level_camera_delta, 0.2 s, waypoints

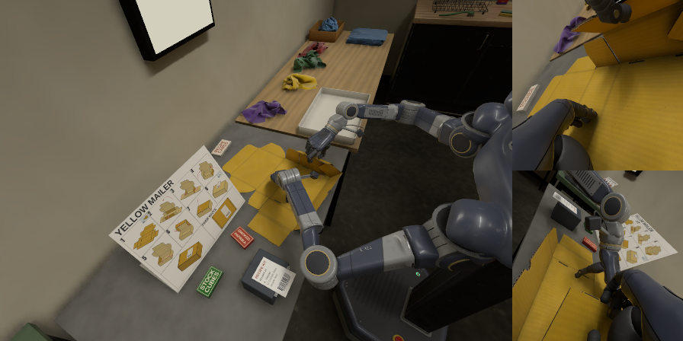R 188 724 720, -24 97 -9, -76 -24 -60, 24, tips 16 20 106, 16 74 107, 6 44 75, -10 40 66, -21 39 60. L 56 819 656, -1 100 3, 16 3 -99, 96, tips 13 13 122, 21 -106 124, 4 -107 125, -13 -107 122, -28 -104 102. Base. Camera 834, -6 72 69, 100 8 0

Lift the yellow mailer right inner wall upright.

R474525469495501506499t501501500i500499501m500500499r500500500l500500499 L503518500499501499493t506495501m501501501 B500500500
